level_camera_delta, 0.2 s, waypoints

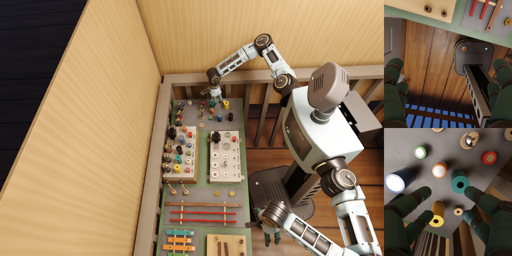R -3 1247 952, 0 100 -1, -42 1 91, 42, tips 19 -29 131, 19 29 131, -19 29 131, -19 -29 131. L 168 1056 168, 0 100 0, -19 0 98, 112, tips 19 66 131, 19 -66 131, -19 -66 131, -19 66 131. Base. Camera 2176, -10 85 51, 99 12 0

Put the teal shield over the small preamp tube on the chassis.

R493516523501480500501t500500499i500500500m500500500r500500500 L500500500500500500500 B500500500
